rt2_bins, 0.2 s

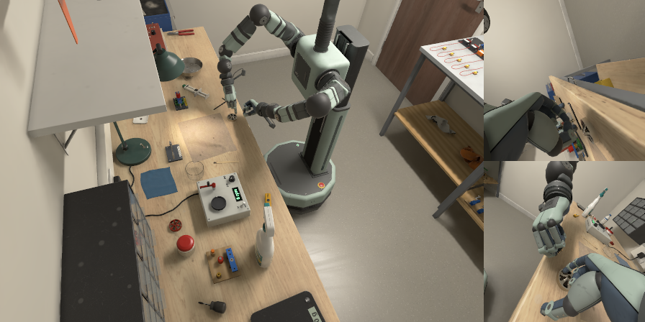R 463 -11 38, -20 6 -98, 28 96 0, 41, tips 13 3 105, 13 76 105, 5 37 63, -8 34 56. L 442 43 41, 77 -29 -57, 34 94 -2, 0, tips 14 -32 91, 16 -44 92, 5 -37 55, -9 -35 48. Base. Camera 832 1123 1115, -21 -58 -79, -95 32 2

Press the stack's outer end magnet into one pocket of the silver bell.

0 128 128 135 128 128 128 127 128 128 128 128 128 128 128 128 128 128 128 128 128 128 128 128 128 128 253 128 128 128 128 128 128 128 128 128 128 128 128 128 128 128
